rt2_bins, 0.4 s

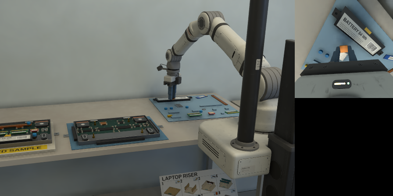R 729 98 868, 0 1 -100, 65 -76 -1, 25. Base. Camera -994 756 1430, 91 -28 -30, -28 -96 1

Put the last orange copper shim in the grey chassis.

0 94 181 147 128 127 162 211 128 128 128
